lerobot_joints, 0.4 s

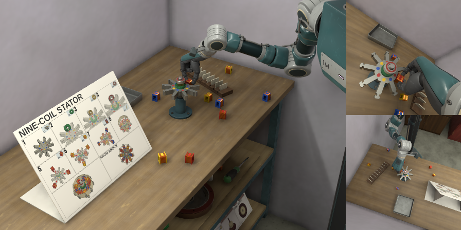R joints -19 32 34 119 14 -87 47, 346 -500 924, 3 3 -100, 49 -87 -1, 10, tips 15 29 124, 15 62 125, 7 45 63, -10 43 56, -22 42 51. Torso joints 784. Base. Camera 895 1049 1858, -25 -80 -55, -95 30 -1
{"j1.pos": -19.5, "j2.pos": 32.0, "j3.pos": 33.5, "j4.pos": 118.8, "j5.pos": 14.1, "j6.pos": -86.7, "j7.pos": 47.1, "grip.pos": 10, "thumb_x.pos": 14.9, "thumb_y.pos": 28.9, "thumb_z.pos": 124.1, "index_x.pos": 15.2, "index_y.pos": 62.5, "index_z.pos": 125.4, "middle_x.pos": 7.0, "middle_y.pos": 44.5, "middle_z.pos": 63.1, "ring_x.pos": -10.5, "ring_y.pos": 43.4, "ring_z.pos": 55.5, "little_x.pos": -22.1, "little_y.pos": 41.8, "little_z.pos": 50.6, "t1.pos": 783.5, "forward.pos": 0.0, "left.pos": 0.0, "turn_left.pos": 0.0}

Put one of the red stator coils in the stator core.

{"j1.pos": -19.6, "j2.pos": 33.2, "j3.pos": 33.6, "j4.pos": 119.4, "j5.pos": 15.0, "j6.pos": -87.7, "j7.pos": 47.8, "grip.pos": 14, "thumb_x.pos": 14.7, "thumb_y.pos": 26.9, "thumb_z.pos": 124.1, "index_x.pos": 15.2, "index_y.pos": 64.9, "index_z.pos": 125.6, "middle_x.pos": 6.9, "middle_y.pos": 44.6, "middle_z.pos": 63.0, "ring_x.pos": -10.7, "ring_y.pos": 43.7, "ring_z.pos": 55.3, "little_x.pos": -21.7, "little_y.pos": 41.8, "little_z.pos": 50.6, "t1.pos": 783.7, "forward.pos": 0.0, "left.pos": 0.0, "turn_left.pos": 0.0}
